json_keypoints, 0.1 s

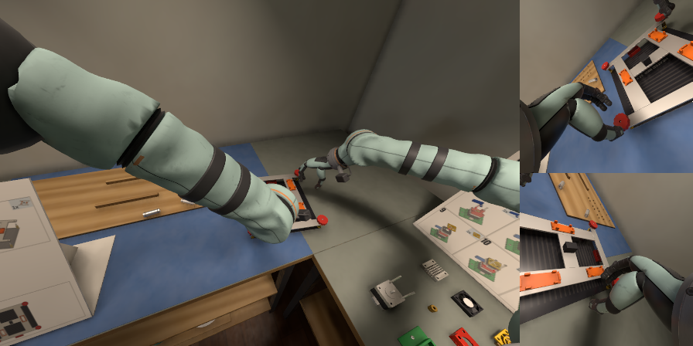R 555 -285 82, -1 0 -100, 83 56 0, 41, tips 13 13 104, 20 66 106, 6 66 106. L 441 -73 78, 1 -1 -100, -97 -23 0, 40, tips 13 -13 104, 20 -65 105, 6 -66 105. Base. Head -12 30. Camera 190 -22 481, 72 -18 -67, -20 -98 4
{"right": {"points": [555.2, -284.5, 202.1, 529.5, -301.7, 82.2, 579.7, -267.7, 81.9], "thumb": [12.8, 12.7, 104.4], "index": [20.4, 66.2, 105.7], "middle": [5.6, 65.6, 105.7]}, "left": {"points": [440.7, -72.0, 198.4, 412.2, -79.9, 78.3, 470.8, -66.3, 78.5], "thumb": [12.9, -12.7, 104.3], "index": [20.2, -65.4, 105.3], "middle": [5.6, -65.5, 105.1]}, "base": [0.0, 0.0, 0.000], "head": [-0.211, 0.523]}

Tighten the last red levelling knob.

{"right": {"points": [584.4, -284.8, 201.3, 564.2, -308.2, 81.5, 603.3, -261.9, 81.2], "thumb": [13.0, 12.7, 104.4], "index": [20.4, 66.3, 105.7], "middle": [5.6, 65.5, 105.7]}, "left": {"points": [437.2, -72.1, 193.6, 407.9, -79.5, 73.5, 466.6, -64.3, 73.6], "thumb": [13.0, -12.7, 104.3], "index": [20.2, -64.6, 105.3], "middle": [5.6, -65.6, 105.1]}}
